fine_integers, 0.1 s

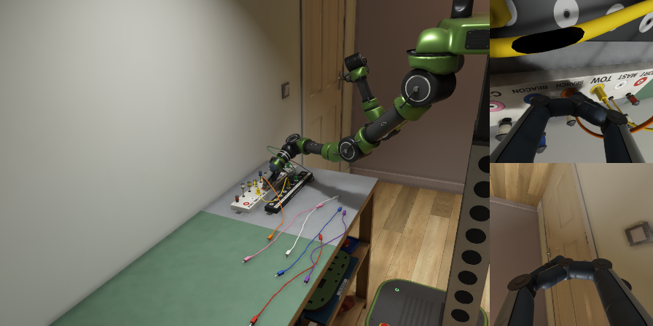R 539 -508 1212, 57 -63 -53, 78 62 9, 0, tips 0 -17 145, 12 -21 97, -12 20 147. L 728 118 843, 43 28 -86, -2 95 31, 0, tips 0 10 146, 12 21 97, -12 -9 143. Base. Camera -52 1500 1624, 50 -78 -39, -85 -52 -7
53853,-50823,121239,9887,19259,-4242,0,0,-1746,14524,1152,-2133,9697,-1151,1972,14665,72835,11840,84310,743,26669,4239,0,0,1044,14609,1152,2117,9736,-1151,-918,14286,0,0,0

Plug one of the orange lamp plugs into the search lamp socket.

53915,-50791,121251,9884,19254,-4251,0,0,-1741,14492,1152,-2120,9696,-1152,1938,14612,72707,12031,84642,734,26744,4270,0,0,-179,14123,1151,2138,9784,-1152,713,13559,1,7,4
